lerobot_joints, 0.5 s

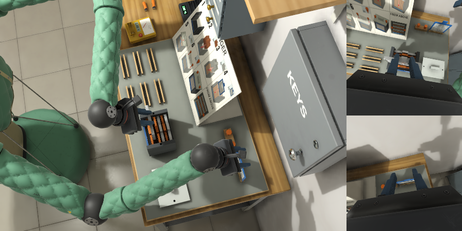R joints 51 27 -15 85 -147 85 5, 1027 -386 207, 69 9 -72, 13 -99 0, 43. L joints 100 6 -93 104 -118 99 102, 719 -219 247, 62 13 -77, 13 -99 -7, 27. Torso joints 662. Camera 796 -670 1499, 1 34 -94, 99 -11 -3
{"right_j1.pos": 51.2, "right_j2.pos": 26.9, "right_j3.pos": -14.9, "right_j4.pos": 85.4, "right_j5.pos": -147.2, "right_j6.pos": 84.6, "right_j7.pos": 5.4, "right_grip.pos": 39, "left_j1.pos": 100.4, "left_j2.pos": 5.5, "left_j3.pos": -93.1, "left_j4.pos": 103.5, "left_j5.pos": -118.2, "left_j6.pos": 98.7, "left_j7.pos": 101.9, "left_grip.pos": 25, "t1.pos": 662.0}

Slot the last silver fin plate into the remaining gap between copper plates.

{"right_j1.pos": 51.2, "right_j2.pos": 26.9, "right_j3.pos": -15.0, "right_j4.pos": 85.4, "right_j5.pos": -147.3, "right_j6.pos": 84.6, "right_j7.pos": 5.4, "right_grip.pos": 39, "left_j1.pos": 100.1, "left_j2.pos": 4.4, "left_j3.pos": -93.3, "left_j4.pos": 102.0, "left_j5.pos": -118.6, "left_j6.pos": 98.3, "left_j7.pos": 101.6, "left_grip.pos": 17, "t1.pos": 662.1}
